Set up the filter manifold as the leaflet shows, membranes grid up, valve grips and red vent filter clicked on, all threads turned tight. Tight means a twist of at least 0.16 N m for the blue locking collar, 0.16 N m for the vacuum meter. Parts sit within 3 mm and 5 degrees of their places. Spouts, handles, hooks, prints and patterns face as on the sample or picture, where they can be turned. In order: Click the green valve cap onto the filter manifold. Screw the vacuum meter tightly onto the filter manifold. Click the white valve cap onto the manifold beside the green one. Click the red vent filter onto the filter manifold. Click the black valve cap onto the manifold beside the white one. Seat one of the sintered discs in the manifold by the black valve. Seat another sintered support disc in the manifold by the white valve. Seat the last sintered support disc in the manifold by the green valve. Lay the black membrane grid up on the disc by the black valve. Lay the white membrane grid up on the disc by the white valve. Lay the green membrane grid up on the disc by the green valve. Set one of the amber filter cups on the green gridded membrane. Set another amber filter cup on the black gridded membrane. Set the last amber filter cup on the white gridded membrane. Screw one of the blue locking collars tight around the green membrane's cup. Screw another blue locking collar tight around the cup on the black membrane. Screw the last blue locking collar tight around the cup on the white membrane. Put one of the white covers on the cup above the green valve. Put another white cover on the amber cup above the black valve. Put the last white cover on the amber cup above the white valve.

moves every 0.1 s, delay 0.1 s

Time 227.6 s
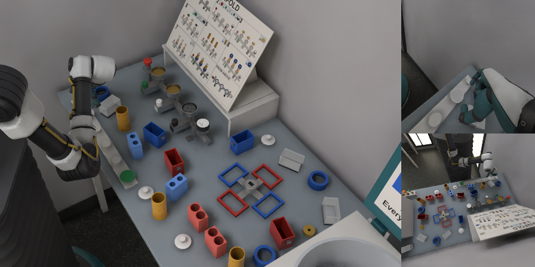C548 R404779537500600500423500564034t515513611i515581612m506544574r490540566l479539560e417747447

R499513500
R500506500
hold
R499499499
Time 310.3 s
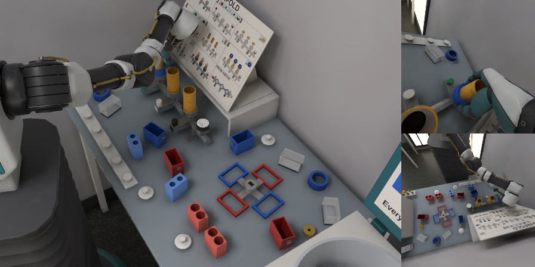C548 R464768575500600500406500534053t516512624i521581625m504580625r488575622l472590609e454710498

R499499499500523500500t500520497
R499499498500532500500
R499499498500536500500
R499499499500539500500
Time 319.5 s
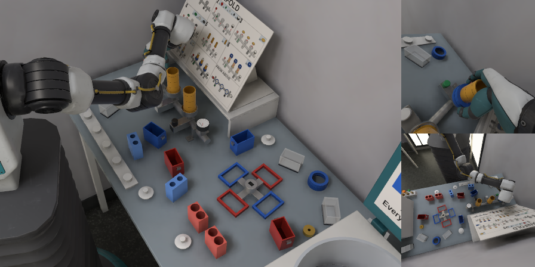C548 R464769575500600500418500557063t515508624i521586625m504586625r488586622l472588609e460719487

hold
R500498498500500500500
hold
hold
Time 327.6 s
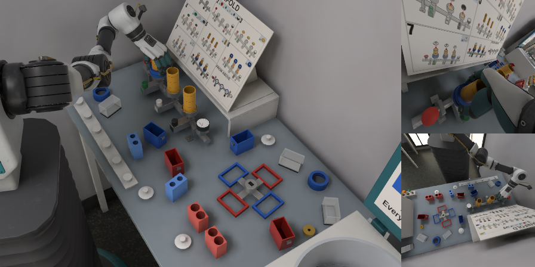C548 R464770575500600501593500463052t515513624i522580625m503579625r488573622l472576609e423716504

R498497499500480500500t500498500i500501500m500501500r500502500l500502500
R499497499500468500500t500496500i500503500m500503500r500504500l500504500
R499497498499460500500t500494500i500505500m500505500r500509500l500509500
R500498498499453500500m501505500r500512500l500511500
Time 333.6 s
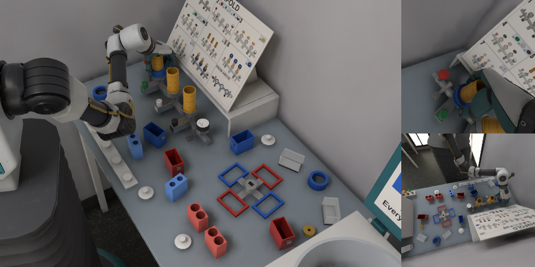C548 R464770575500600500554500584064t515508624i521586625m504586625r488586622l473588609e443737475

R499498499500448501500
R500499499500451501500
R500498499500454501500
R500498499500454501500
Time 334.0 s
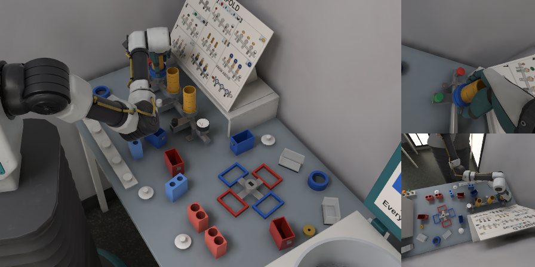C548 R464770575501600500482500598063t515508624i521586625m504586625r488586622l473588609e459731472

R500498499500454501500
R500498499500458501500
R499498499500468501500
R498498499500479500500
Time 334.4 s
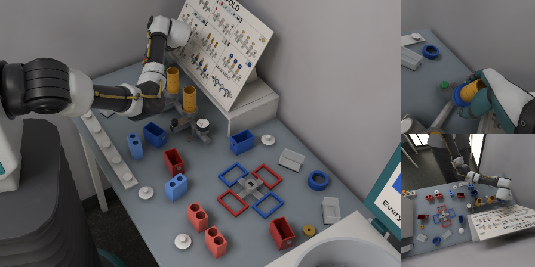C548 R464770575500600500427500568063t515508624i521586625m504586625r488586622l473588609e461721484

R499498498500490500500
hold
hold
hold
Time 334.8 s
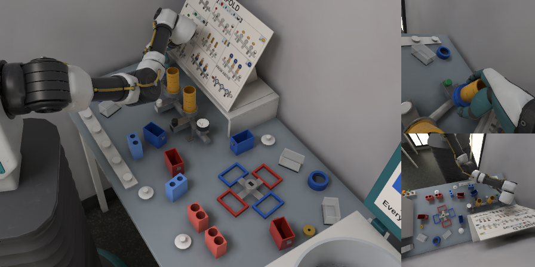C548 R464770575500600500415500553063t515508624i521586625m504586625r488586622l473588609e458717490

R499498499500501500500t500505500i500495500m500495500r500495500l500495500
R498498499500503500500
R498498499500507500500i500495500m500495500r500495500l500496500
R499498499500512499500t500499500i500495500m500495500r500495500l500496500
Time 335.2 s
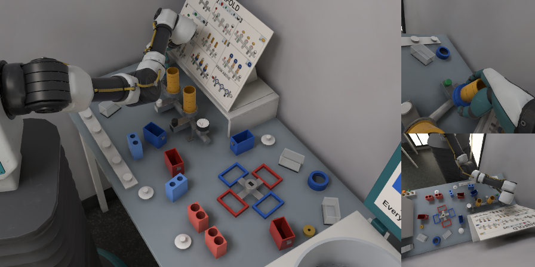C548 R464770575500600500416500554057t515510625i521583625m504583625r488583622l473584609e459718489

R500498498500525499500i500495500m500495500r500495500l500496500
R499498498500537500500i500501500m500495500r500495500l500496500
R499498498500543500500t501508500i500498500m501500500l500497500
R500499498501544500500t501515499i500494499m500498499
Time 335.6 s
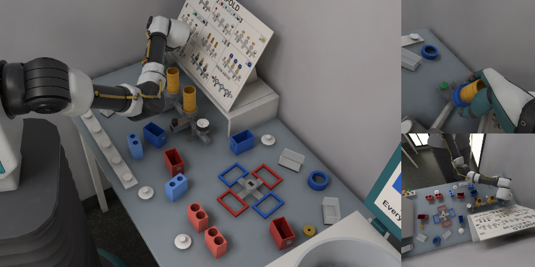C548 R464770575500600500439500579056t514509624i521580626m504579625r488577622l473580609e462724480

R500499499501545500500t501520498i500490499m500495499
R499499499500548500500i499489499m500493499
R499498499500551500500t501518497i499487498m500491498r499498500l500498500
R500498499500553499500
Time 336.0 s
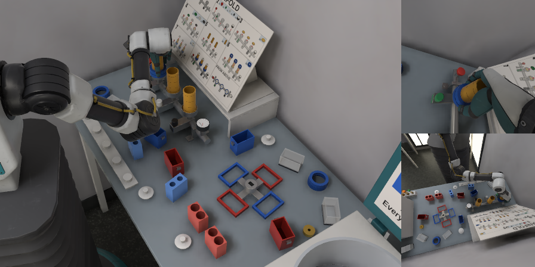C548 R464770575500600500499500600053t515513624i522581625m504581625r488576622l473578609e456733472

R500498499500557499500m500490498r500498500l500498500
R500498499499559500500
R499498499499558500500
R499498498499558499500
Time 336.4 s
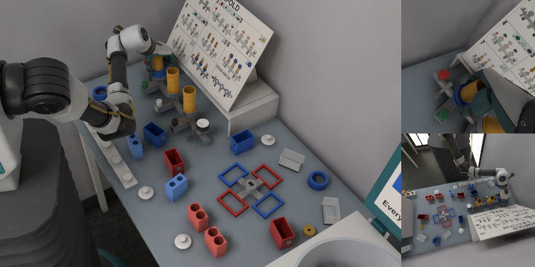C548 R464770575499600501571500571052t515513624i521580625m504580625r488574622l473576609e439737478

R499498498499556499500
R499497498499551499500
R499497498500543500500
R498497498500537500500
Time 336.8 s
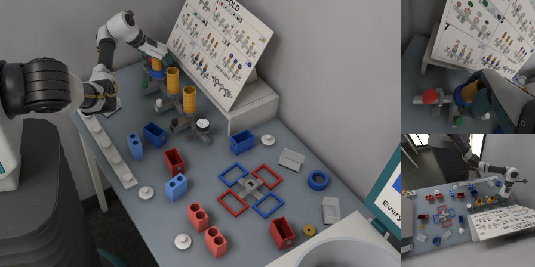C548 R464770575500600500600500500052t515512624i521580625m504580625r488573622l473576609e426727494

R498497498500527500500
R498497498499513500500
hold
hold
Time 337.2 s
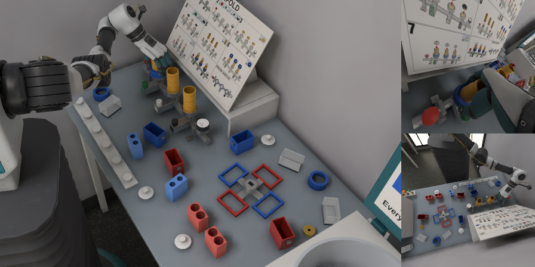C548 R464770575501600500593500463052t515513624i521580625m504580625r488573622l473576609e423715505

hold
R498497498500497501500t500509499i500494499m500496499
R498497498500492500500t499500500i500499500m500499500
R499497498500480500500t499498500i500502500m500502500r500502500l500502500
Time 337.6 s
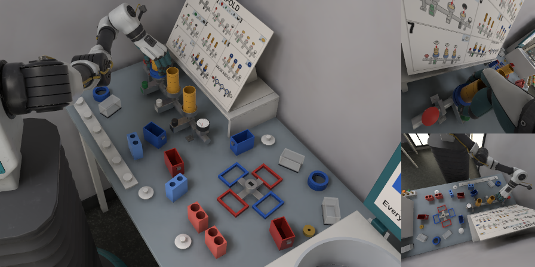C548 R464770575500600500593500463053t516513624i521580625m504580625r488573622l473576609e423716504

R499497499500468500500t499496500i500504500m500504500r500505500l500505500
R499498499500459501500t499495500i500504500m500505500r500512500l500512500
R500499499500452500500i500504500r500511500l500510500
R500499498500448500500t500499500i500502500m500502500
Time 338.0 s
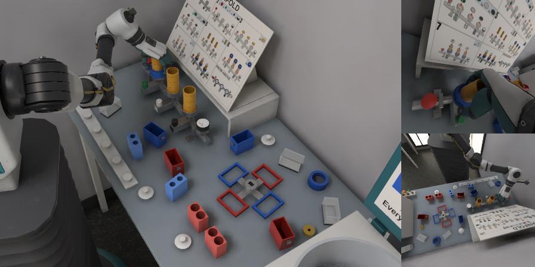C548 R464770575500600500600500503061t515509624i521585625m504584625r488579622l472582610e427728494

R500498498501446500500i499500500l500502500
R499498499501445500500
R499498499500444500500i500499500
R499498499500446500500
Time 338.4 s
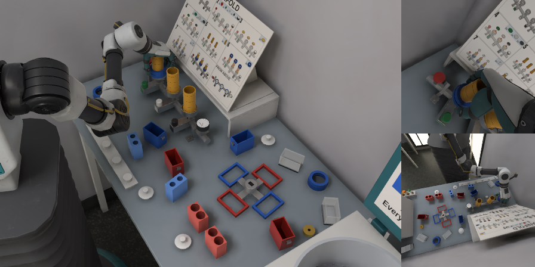C548 R464770575500600500569500572064t515508624i521586625m504586625r488586622l472589609e439737478

R499498499500447501500
R499498499500447501500
R500498500500450501500
R500498500500453501500
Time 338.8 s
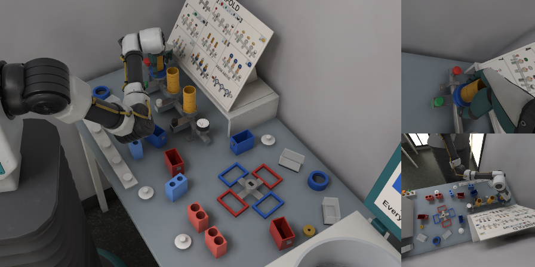C548 R464770574501600500500500600063t515508624i521586625m504586625r488586622l472589609e456733472

R500498499500454501500
R500497499500454501500
R499498499500458501500
R499498500500467501500
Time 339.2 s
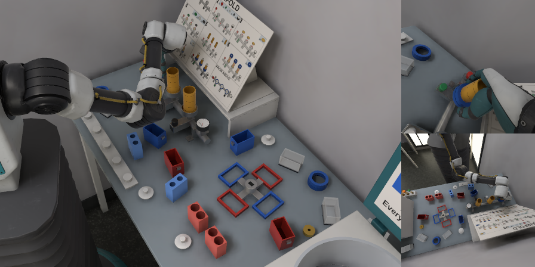C548 R464770574501600500438501578063t515508624i521586625m504586625r488586622l472589609e461724480

R498498499500479501500
R498497498500490500500
R499498498
hold
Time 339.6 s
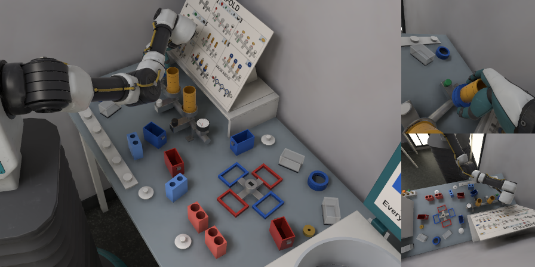C548 R464770575500600500415500553063t515508624i521586625m504586625r488586622l472589609e458717490

hold
R499498498500502500500t500506500i500494500m500495500r500495500l500497500
R499498498500503500500
R499498498500506500500i500495500m500495500r500495500l500497499
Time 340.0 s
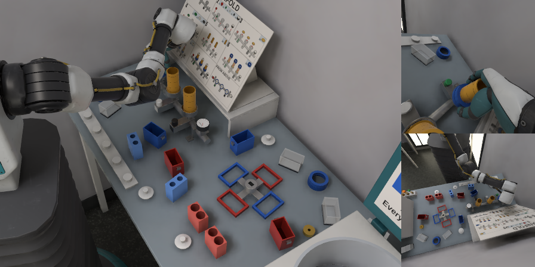C548 R464770575500600500416500554061t515509624i521585625m504585625r488585622l472588610e458717490

R499498499500512500500t500499500i499500500m500495500r500495500l500497499
R499498499500525499500m500495500r500495500l500496500
R499498499500537499500t500501500m500499500r500495500l500494500
R499498498501543500500t501509500i500496500
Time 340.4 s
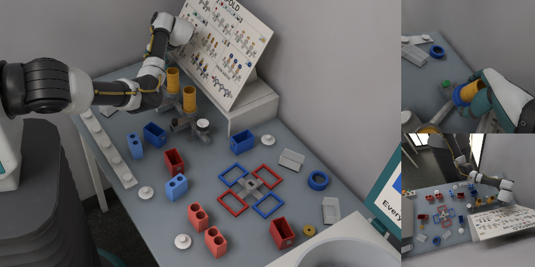C548 R464770575500600500427501569056t514509624i521582625m504580626r488578622l472583609e460721484

R500498498501545500500t501517499i500492500m500497499
R499498499501545500500t502520498i500489499m500494499
R498499499500547500500t501517498i500488499
R499499500500549500500t501518497i500487498m500492498r500498500l500498500
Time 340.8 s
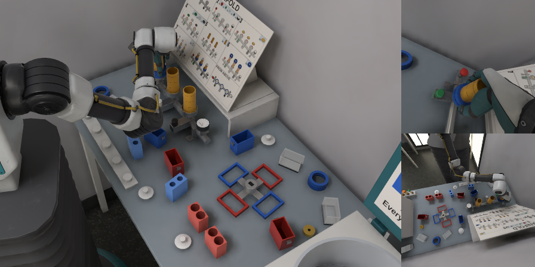C548 R464770575500600500482500598053t515513624i521582626m504581626r488575622l472578609e459731472

R499498500500546500500
R499498499500536500500t502518497
R499498499500529500500i499488499
R499498499500527500500
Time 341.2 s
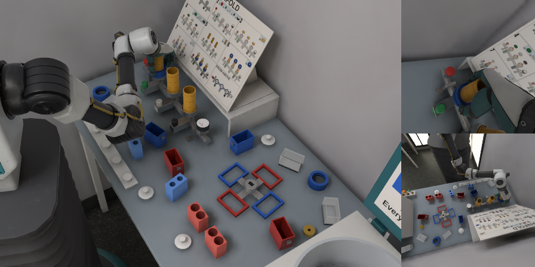C548 R464770575500600500542500591052t514513624i522581625m503580625r488574622l472576609e447737473

R499498499500527499500
R499498499500527499500
R499498499499526500500
R499498499500527500500
